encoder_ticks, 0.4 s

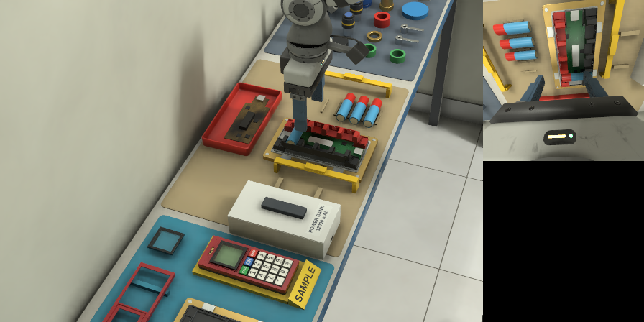R joints -1 32 88 0 60 5, 642 9 64, -1 1 -100, 9 100 1, 75. Torso joints 353. Camera 387 948 896, 28 -66 -70, -95 -32 -7
2040,2413,3049,2053,2735,2110,75,353

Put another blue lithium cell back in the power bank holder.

2130,2374,3156,2050,2667,2021,75,353
